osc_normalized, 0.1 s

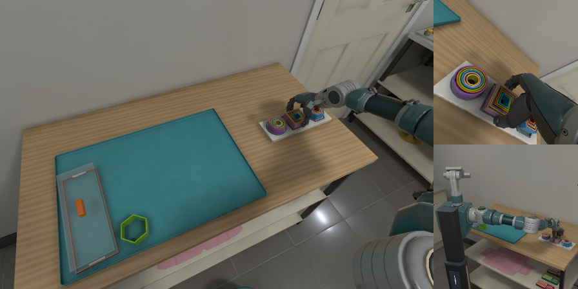R 365 -676 860, 0 -1 -100, 91 -42 1, 69, tips 15 5 124, 24 89 125, 7 89 126, -10 43 56, -22 41 51. Base. Camera 231 10 1493, 36 -47 -80, -77 -64 3

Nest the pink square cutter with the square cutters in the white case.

[0.000, 0.000, 0.042, 0.000, 0.000, 0.000, -0.61, 0.000, -0.015, 0.000, 0.000, 0.023, 0.000, 0.000, 0.022, 0.000, 0.001, -0.014, 0.027, -0.003, 0.000, 0.012, 0.000, 0.000, 0.000]
